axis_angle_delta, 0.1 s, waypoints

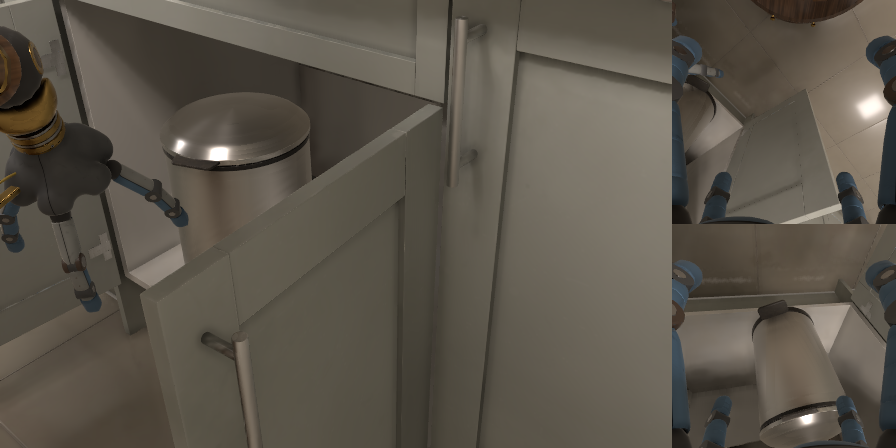R 441 -285 354, 36 -8 -93, 93 5 36, 195, tips 0 -110 179, 109 0 179, 0 109 179, -109 0 179. L 407 -12 603, 0 -2 -100, -80 60 -1, 195, tips 0 110 179, 110 0 179, 0 -110 179, -110 0 179. Camera -385 -564 866, 84 -4 -54, -7 -100 -4

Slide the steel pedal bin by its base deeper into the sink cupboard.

right position: 0.0 0.0 -0.9; rotation: 0.27 0.27 -0.92 0.7; thumb: 0.0 0.0 0.0; index: 0.0 0.0 0.0; middle: 0.0 0.0 0.0; ring: 0.0 0.0 0.0
left position: 0.0 0.0 -0.9; rotation: -0.63 -0.78 -0.02 0.1
